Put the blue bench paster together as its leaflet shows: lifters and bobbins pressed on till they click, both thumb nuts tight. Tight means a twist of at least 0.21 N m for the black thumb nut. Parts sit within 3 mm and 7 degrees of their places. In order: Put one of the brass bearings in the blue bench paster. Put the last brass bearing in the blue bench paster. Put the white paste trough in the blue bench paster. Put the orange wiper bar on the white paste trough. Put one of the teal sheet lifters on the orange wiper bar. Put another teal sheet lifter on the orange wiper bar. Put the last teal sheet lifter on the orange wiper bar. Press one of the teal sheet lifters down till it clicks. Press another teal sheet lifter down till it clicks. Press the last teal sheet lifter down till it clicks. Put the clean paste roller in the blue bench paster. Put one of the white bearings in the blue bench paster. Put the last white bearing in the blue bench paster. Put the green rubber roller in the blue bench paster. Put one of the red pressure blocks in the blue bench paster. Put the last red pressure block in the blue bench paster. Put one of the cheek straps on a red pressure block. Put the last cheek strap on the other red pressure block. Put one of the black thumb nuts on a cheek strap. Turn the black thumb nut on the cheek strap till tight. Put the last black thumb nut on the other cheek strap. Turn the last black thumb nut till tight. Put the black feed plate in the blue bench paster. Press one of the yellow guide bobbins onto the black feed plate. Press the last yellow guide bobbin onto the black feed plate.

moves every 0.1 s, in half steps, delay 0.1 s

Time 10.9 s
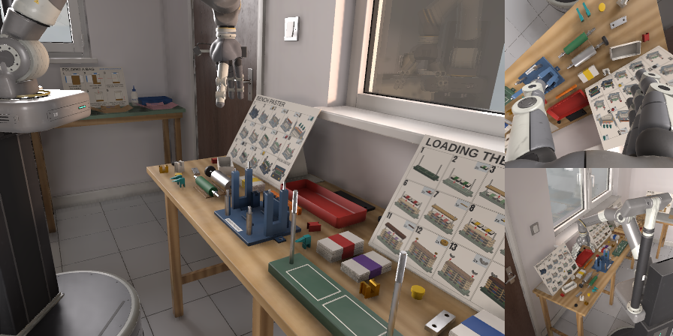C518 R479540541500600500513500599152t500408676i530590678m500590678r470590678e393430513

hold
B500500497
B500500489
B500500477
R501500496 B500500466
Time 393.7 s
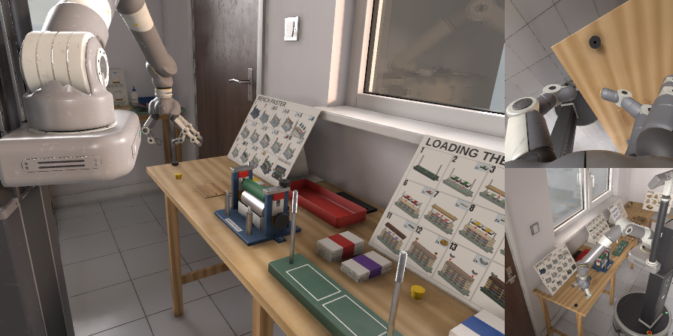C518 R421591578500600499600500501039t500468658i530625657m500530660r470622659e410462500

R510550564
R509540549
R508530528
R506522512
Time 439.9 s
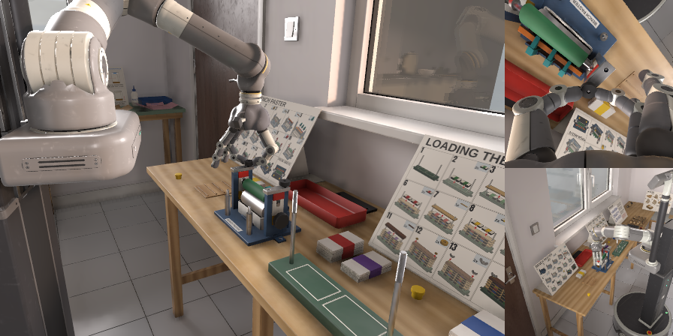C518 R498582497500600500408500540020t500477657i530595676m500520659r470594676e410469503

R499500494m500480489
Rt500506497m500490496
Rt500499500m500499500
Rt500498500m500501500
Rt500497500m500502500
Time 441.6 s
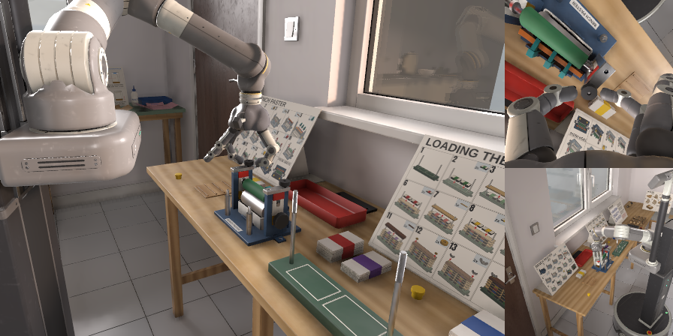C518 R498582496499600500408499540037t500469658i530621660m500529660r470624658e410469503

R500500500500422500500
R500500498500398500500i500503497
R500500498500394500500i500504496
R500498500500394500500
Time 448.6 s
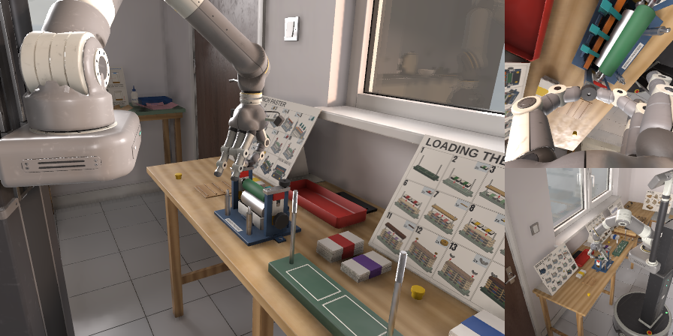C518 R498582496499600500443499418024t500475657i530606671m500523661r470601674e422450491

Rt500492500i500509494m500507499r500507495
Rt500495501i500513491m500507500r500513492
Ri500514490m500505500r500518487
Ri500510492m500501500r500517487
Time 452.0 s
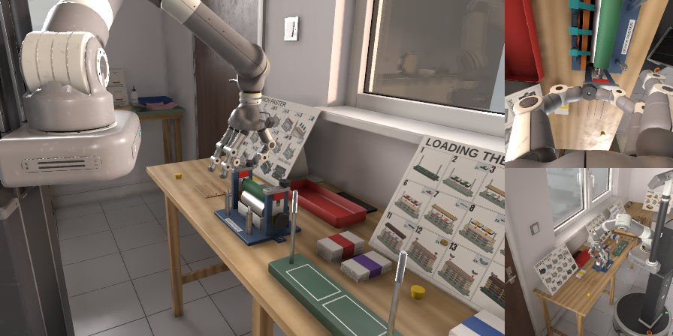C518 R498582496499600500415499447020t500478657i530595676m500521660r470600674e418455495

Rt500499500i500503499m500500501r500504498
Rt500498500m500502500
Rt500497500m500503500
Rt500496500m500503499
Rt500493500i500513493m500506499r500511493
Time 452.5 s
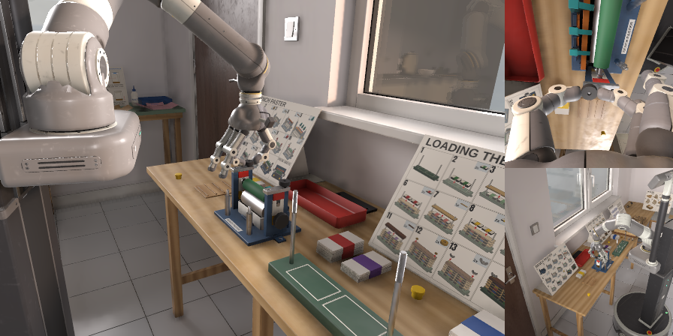C518 R498582496499600500415499448026t500475657i530598675m500524660r470603673e418455495

Ri500516490m500505500r500516489
Ri500516490m500503500r500516489
Ri500515489r500512491
Ri500511491r500508494
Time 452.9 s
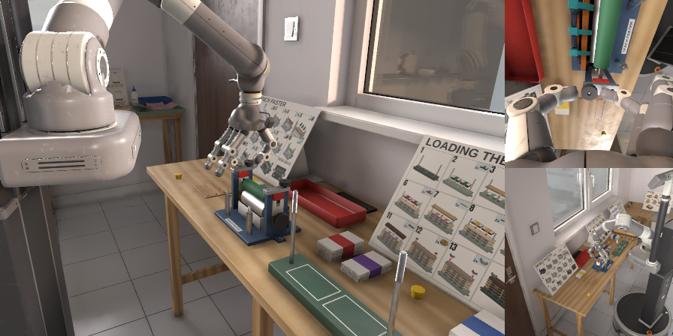C518 R498582496499600500415499448036t500470657i530613666m500529660r470616664e418455495

Ri500507494
Rt500500501i500504497
Rr500501499
hold
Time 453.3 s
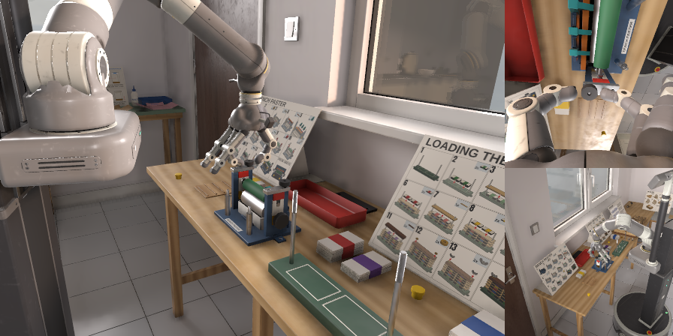C518 R498582496499600500415499448037t500469658i530625657m500529660r470624658e418455495

R500496500
R500482500
R502468498500498500500
R508474500500486500500
R514488501500472500500
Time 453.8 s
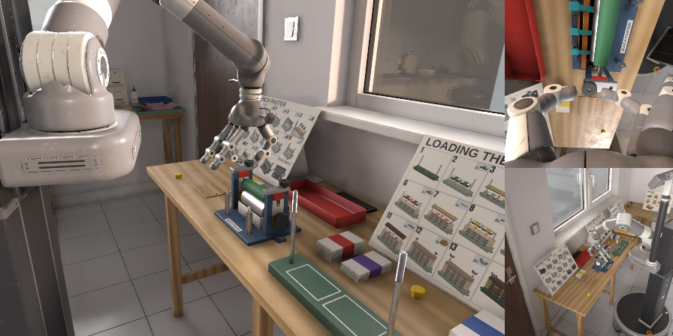C518 R498578496499600500415499448037t500469658i530625657m500529660r470625657e417453494

R516496500500464500500
R516498500500462502500t500496500m500504500
R520498500500458502500t500492506m500513511
R524500501500452500500t500484515m500520518
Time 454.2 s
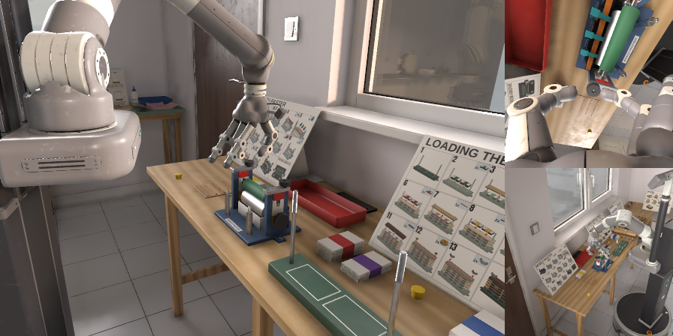C518 R501576496499600499431499428038t500468658i530625657m500530660r470625657e422450491

R524500501500446500500t500475516m500520514
R526498502500442502500t500471512m500521507
R527498500500442502500t500470505m500527502
R529500500502442500500t500470502m500529502
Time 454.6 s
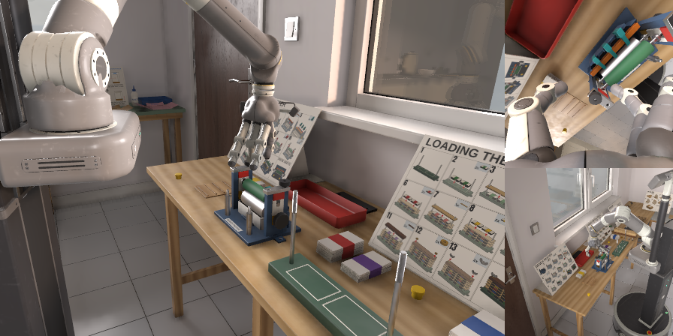C518 R508576497498600498472498404093t500440676i530625657m500557677r470625657e432447487

R527500500502444500500t500472500m500529501e531494489
R526498502500444500500t500481499m500518500
R526500502500442502500
R527500500500442502500
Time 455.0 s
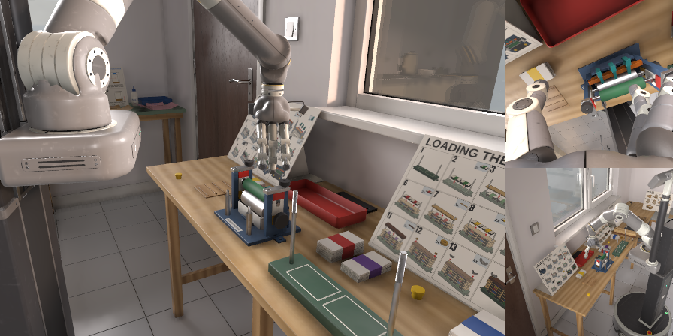C518 R513576497498600498511498401152t500411676i530625657m500589678r470625657e438446485

R527500500500442500500
R526498502500442500500
R526498502500444500500
R527500500500444502500
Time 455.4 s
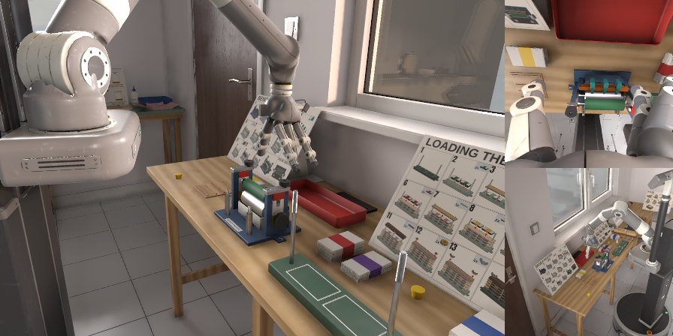C518 R519576497499600497555498416152t500408676i530625657m500591678r470625657e445445481

R526500502500442502500
R526500502500442500500
R527500500500442500500
R527500500500444500500
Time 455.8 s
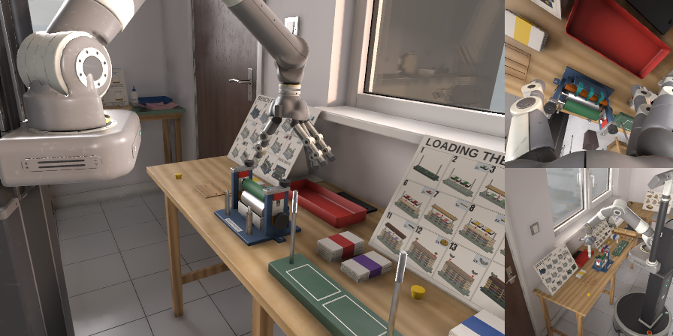C518 R525576498500600496586498449152t500407676i530625657m500591678r470625657e452445477

R529500500500444500500
R527500500500442500500
R527500500500442500500
R527500500500442500500
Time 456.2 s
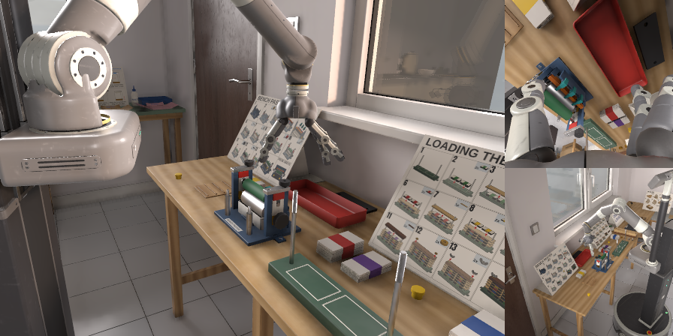C518 R531576498501600496600498493152t500407676i530625657m500591678r470625657e458445474

R526498502500442500500e522502484
R526498502500444500500e522504486
R527500500502444498500e524502483
R527502500500442498500e525502479
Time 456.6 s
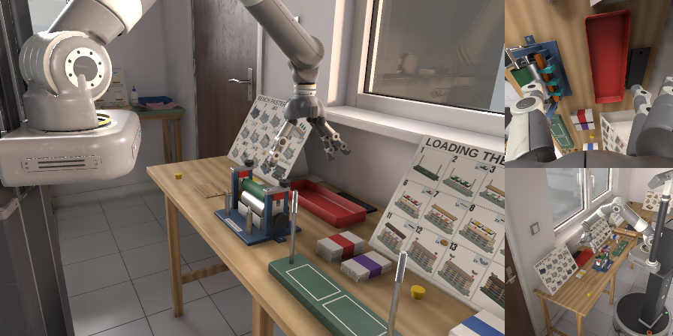C518 R537576498503600496593499537152t500407676i530625657m500591678r470625657e464446470

R527500500500442500500e525504479
R527500500500442500500
R527500500500442498500
R529500500500444498500
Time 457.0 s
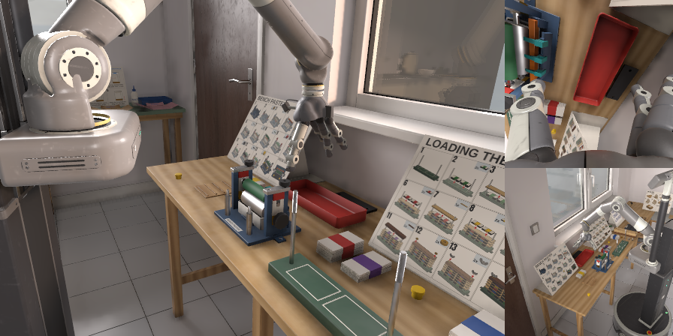C518 R543576498505600498566498575152t500407676i530625657m500591678r470625657e470446465

R528502502500444500500
R528504502500442500500
R531506501500442498500
R532508503502442498500
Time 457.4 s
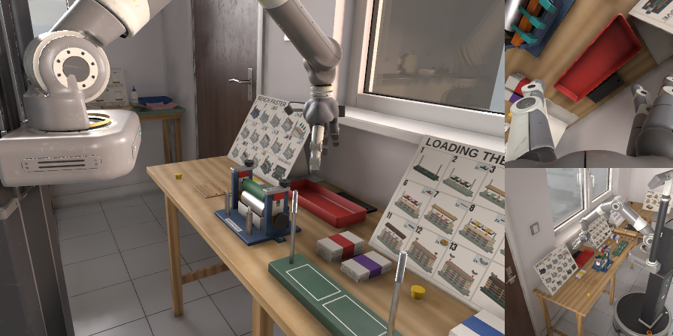C518 R550577499505600500526498596152t500407676i530625657m500591678r470625657e476449461

R532510505500446500500
R532512505500450500500
R530514505500456498500
R530518505500462498500
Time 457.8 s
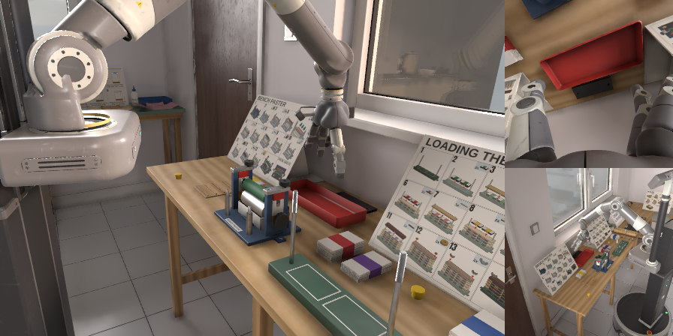C518 R557579500505600503483498599152t500407676i530625657m500591678r470625657e484453456

R533526509502464498500
R540538513502468498500
R545554520500480500500
R546568525500492500500
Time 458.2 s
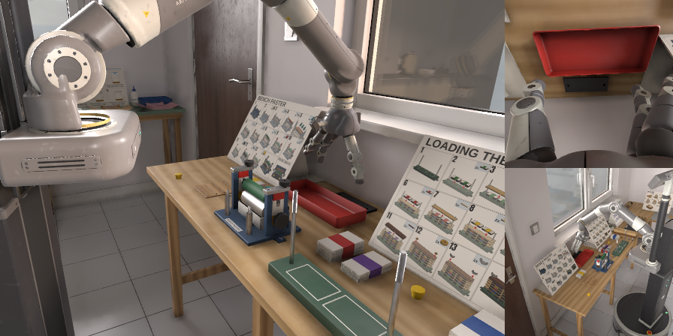C518 R565585502505600505456498590152t500407676i530625657m500591678r470625657e491462455

R542566524
R533552518
R520536511
R509524506
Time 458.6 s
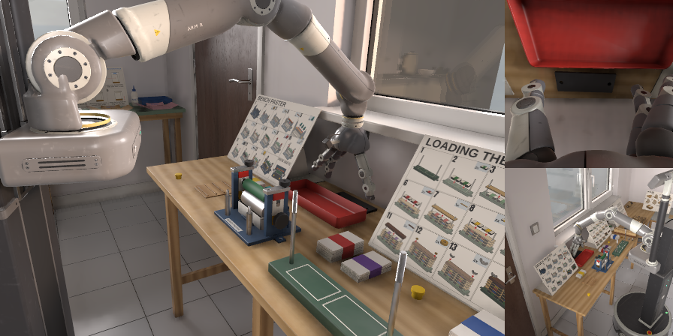C518 R573599506504600505453498588152t500407676i530625657m500591678r470625657e498479459

R502514502
R500504500
hold
hold
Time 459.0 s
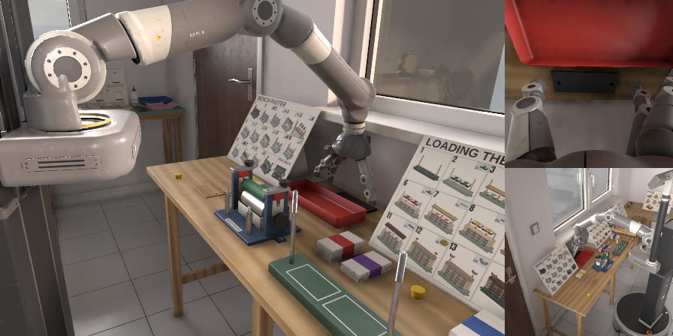C518 R575602507504600505453498588152t500407676i530625657m500591678r470625657e499483459

hold
R503514497
R505528495500504498500
R507538495
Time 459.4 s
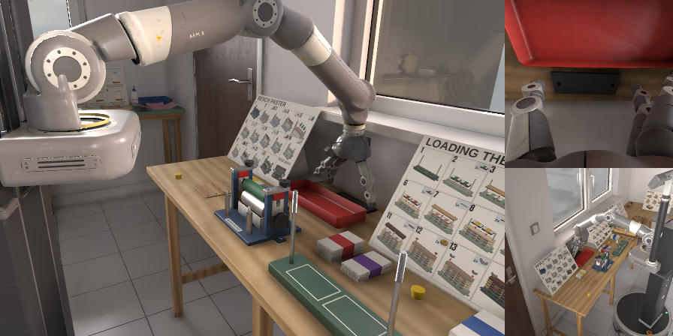C518 R575606506505600505454498589152t500407676i530625657m500591678r470625657e500485459

R505536497
R501532496
R500520498
R500510500500502500500
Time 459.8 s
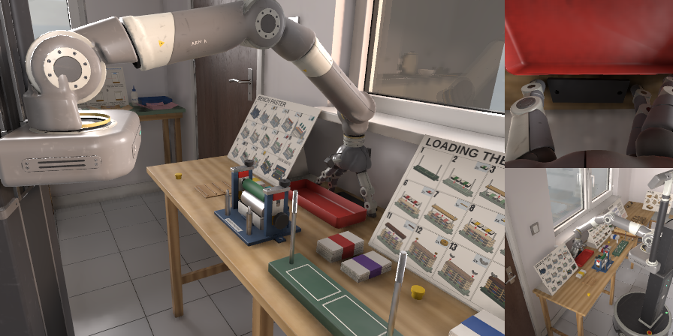C518 R576611506506600505455498589152t500407676i530625657m500591678r470625657e501489460

hold
hold
Rt500506501m500495500
Rt500512501m500488500
Rt500507503i500499501m500491503r500498502
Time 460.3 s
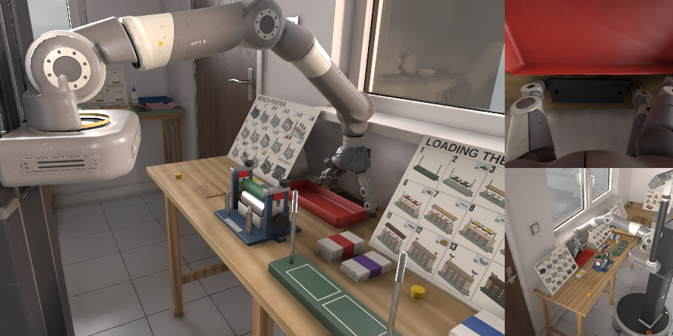C518 R576612506506600504455499589152t500407675i530625657m500591678r470625657e501490460

Rt500514504i500495504m500482505r500494505
Rt500519505i500493506m500475505r500493506
Ri500493506m500475504r500493506
R496512501i500492506r500492506
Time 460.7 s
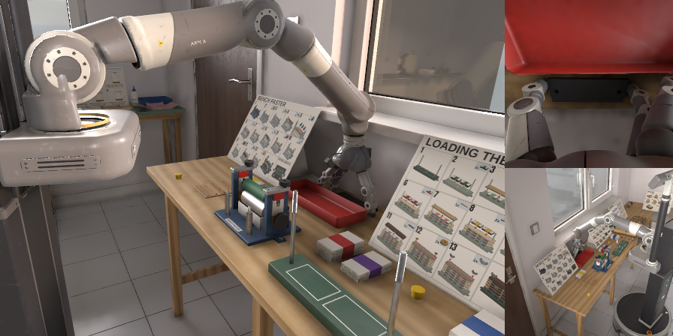C518 R576611506506600504455499590146t500413676i530620661m500581680r470620661e501490460

Ri500492506r500492506
R496512501502498500500t500517504i500492506r500492506
Ri500492505r500492505
R496512499502500502500
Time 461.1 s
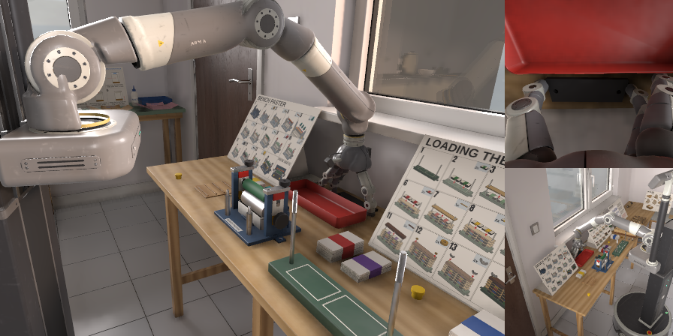C518 R576611506506600505455499589144t500413676i530612667m500580680r470611668e501489460

Ri500497502m500478504r500497502
Ri500495503r500496502
R498512500
Rt500517504i500497501r500497501
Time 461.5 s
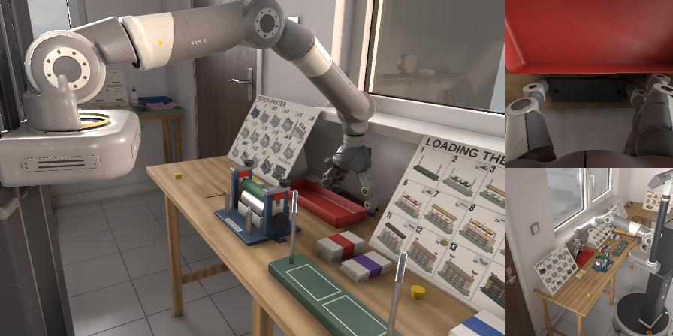C518 R576611506506600505455499589144t500413676i530606671m500580679r470606672e501489460

R496504499i500498501r500497501
R496494499i500498501r500496502
R496482499i500496502r500495502
R497470497i500497501r500495502
